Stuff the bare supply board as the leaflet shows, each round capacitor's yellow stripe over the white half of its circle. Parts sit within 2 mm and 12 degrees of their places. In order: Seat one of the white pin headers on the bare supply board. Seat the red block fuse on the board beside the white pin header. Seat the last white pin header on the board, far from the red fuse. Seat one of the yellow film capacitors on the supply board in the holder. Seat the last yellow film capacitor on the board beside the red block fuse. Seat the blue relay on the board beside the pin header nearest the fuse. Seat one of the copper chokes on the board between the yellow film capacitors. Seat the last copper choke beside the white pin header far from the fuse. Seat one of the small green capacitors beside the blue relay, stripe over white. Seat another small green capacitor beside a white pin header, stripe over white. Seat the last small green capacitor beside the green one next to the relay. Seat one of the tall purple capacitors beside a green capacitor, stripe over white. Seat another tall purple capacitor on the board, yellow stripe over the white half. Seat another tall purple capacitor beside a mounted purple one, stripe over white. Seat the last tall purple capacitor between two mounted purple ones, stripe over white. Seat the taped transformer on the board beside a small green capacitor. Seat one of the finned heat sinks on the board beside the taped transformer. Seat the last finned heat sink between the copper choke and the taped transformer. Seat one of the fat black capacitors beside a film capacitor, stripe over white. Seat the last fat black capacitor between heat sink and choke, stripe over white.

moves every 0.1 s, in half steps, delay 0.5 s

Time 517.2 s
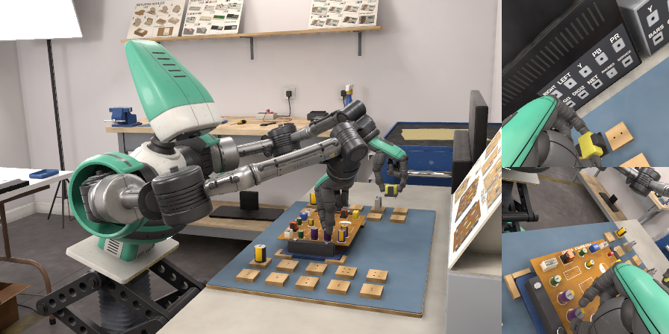C512 R541587518502600498485502599010t516529625i516562626m507545564r490543556l478542551e469558479 L591583579503600498407504535016t516476624i515434625m506456564r490459558l479460552e527563659

R422498467504554501500i500499500r500500502 L418498426e506482440
R424500468504552501500i500499500r500501501 L419502425e504486430
R441498477503540501500r500501501 L425510427e502492435
R460500485503526501500 L432522436e500498441
R480500492500514500500 L446524452
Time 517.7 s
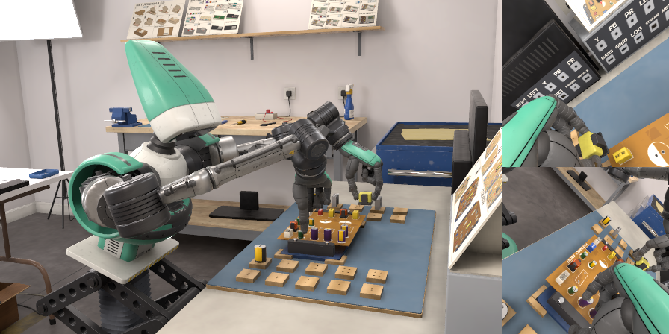C512 R527583511501600500521499598022t515521625i515573625m507543572r490540563l479539557e448559465 L569582558503600499407504535017t516476624i515434625m506455562r490458556l478459551e530560648

L462518465
L478508480
hold
hold
hold
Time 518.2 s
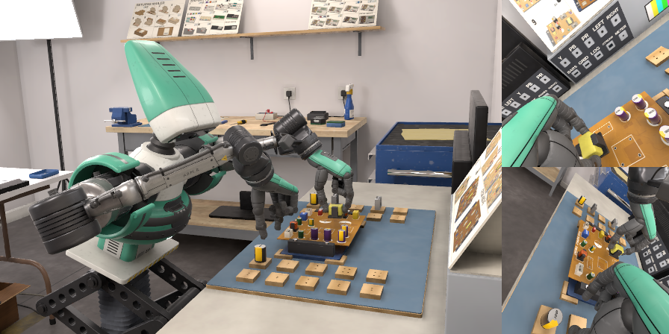C512 R509583504502600503558496581022t515520625i515573625m507543574r490540566l478539559e421562458 L548584538504600498407505535017t516476624i515434625m506455562r490457556l478458551e531557631

L503502501501500504500
L503506501502502506500
L502506499
L502506499
L500506500
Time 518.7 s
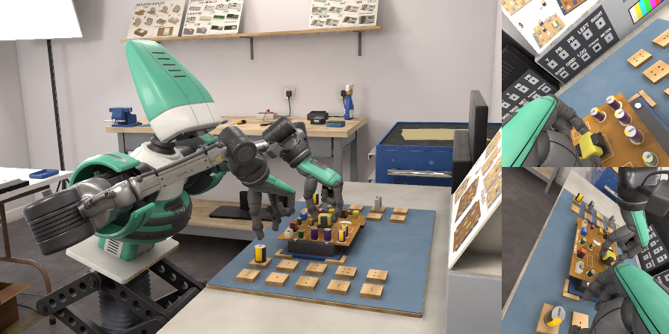C512 R509583503502600503560497580022t515520625i515573625m507543574r490540566l478539559e420562458 L543587533504600498407504535017t516476624i515434625m506455562r490457556l478458551e531557626

L498506501
L498504501
hold
hold
hold
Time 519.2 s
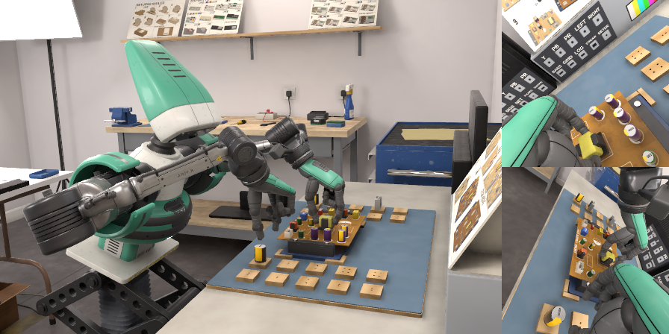C512 R509583503502600503560497580022t515520625i515573625m507543574r490540566l478539559e420562458 L543589533501600499407502536017t516476624i515434625m506455562r490457556l478458551e531558626

R500514500 L500502500t500494499i501505499
R496530501 L500504500t500499500i500501500
R481536507 Lt500501500i500499500
R468534512 L500498500t500502500i500499500
R476528509 L498486501t500502500i500498500
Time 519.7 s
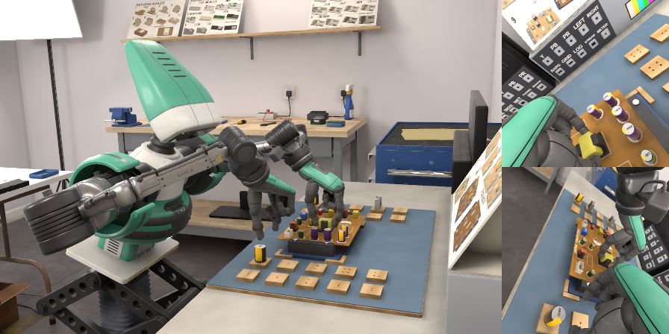C512 R509583503502600503560497580022t515520625i515573625m507543574r490540566l478539559e420562458 L543590533502600499407502536017t516476624i515434625m506455562r490457556l478458551e531559626

R491520503 L501474504t500503500i500497500
R498510501 L514466520i500497500
L530466540t500501500i500497500m500501504r500502502l500501501
L543476561m500501506r500502506l501502505e502494557
L556490577i500498500m500500506r500501505l500501504e500502577
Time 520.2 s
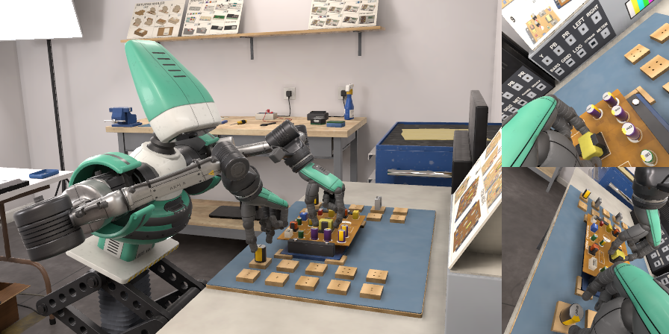C512 R505591505502600503560497580022t515520625i515573625m507543574r490540566l478539559e415565458 L543590533502600499407502536020t515478624i515432626m506455562r490457556l478458551e531559626

L565498589i500499500m500500506r500500503l501501506e497514586
L569500596499500498500m500500505r500500502e492518588
L572500599m500501505r500500502l501501504e485518588
L572498599m500500502r500500502l500500502e481514582
L571500600m500500501r500500502e477512572
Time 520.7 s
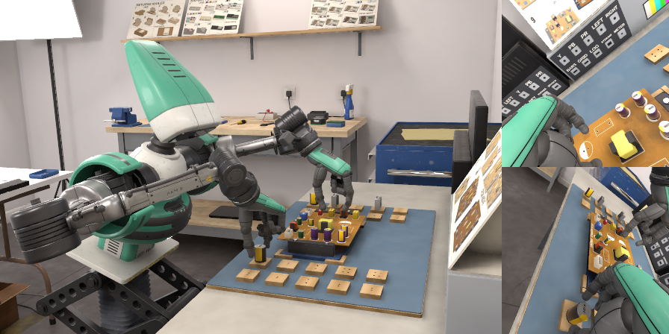C512 R504593505502600503560497580022t515520625i515573625m507543574r490540566l478539559e414566458 L550583543502600499407502536023t515480624i515428626m506456567r490460559l478460554e531557633

R500500500 L570504598m500500501r500500502
L568516592499498498500r500500502
L561536584
L548540568r500500501
L534536547
